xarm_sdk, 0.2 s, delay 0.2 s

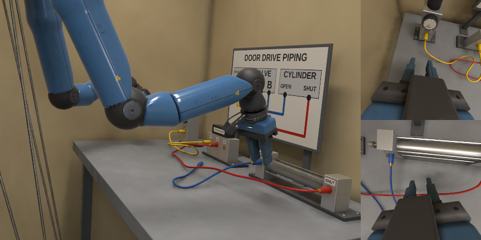R 628 -210 102, 38 14 -92, 28 -96 -3, 30. L 572 469 128, 69 -1 -73, -2 -100 -1, 30. Base. Camera -22 -1037 321, 43 90 -13, 90 -42 7
right.set_servo_cartesian([628.3, -210.1, 102.0, -177.8, -23.7, 15.1])
right.set_gripper_position(268)
left.set_servo_cartesian([571.8, 468.6, 128.1, -179.3, -43.3, -1.4])
left.set_gripper_position(275)
base.move(0.0, 0.0, 0.0)

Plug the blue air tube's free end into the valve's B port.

right.set_servo_cartesian([612.4, -113.9, 102.1, -177.3, -28.3, 24.4])
left.set_servo_cartesian([571.8, 468.8, 128.0, -179.4, -43.3, -1.4])
